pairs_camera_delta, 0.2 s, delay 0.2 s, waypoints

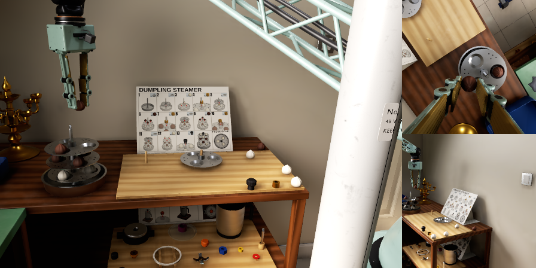R -410 -113 1103, -2 95 32, -52 26 -81, 36. Camera 546, 3 -95 -32

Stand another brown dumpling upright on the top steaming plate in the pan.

position x=-50 y=+56 z=+6 rotation rx=+0.1 ry=-0.3 rz=+0.5 grip=-6
